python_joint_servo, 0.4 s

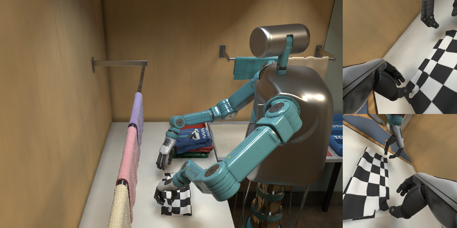R joints 40 12 -45 69 57 -56 -40, 506 -23 70, 3 6 -100, 38 92 6, 42, tips 15 19 124, 21 75 125, 4 76 125. L joints 60 47 -99 104 14 -54 87, 451 210 51, 0 0 -100, -100 4 0, 15, tips 16 -32 123, 21 -61 125, 4 -62 125. Torso joints 393. Base. Camera 220 1208 986, 18 -88 -45, -98 -21 0
right.servo_j([0.696, 0.208, -0.785, 1.210, 0.987, -0.981, -0.699])
right.gripper.move(0.042)
right.move_thumb(0.015, 0.019, 0.124)
right.move_index(0.021, 0.075, 0.125)
right.move_middle(0.004, 0.076, 0.125)
left.servo_j([1.041, 0.825, -1.735, 1.812, 0.250, -0.951, 1.512])
left.gripper.move(0.015)
left.move_thumb(0.016, -0.032, 0.123)
left.move_index(0.021, -0.061, 0.125)
left.move_middle(0.004, -0.062, 0.125)
torso.move(0.393)
base.move(0.000, 0.000, 0.000)

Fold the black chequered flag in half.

right.servo_j([0.696, 0.253, -0.809, 1.252, 1.100, -1.079, -0.862])
right.gripper.move(0.037)
right.move_thumb(0.015, 0.021, 0.124)
right.move_index(0.021, 0.073, 0.125)
right.move_middle(0.004, 0.074, 0.125)
left.servo_j([1.003, 0.815, -1.709, 1.836, 0.222, -1.045, 1.595])
left.gripper.move(0.010)
left.move_thumb(0.016, -0.035, 0.124)
left.move_index(0.021, -0.059, 0.125)
left.move_middle(0.004, -0.059, 0.125)
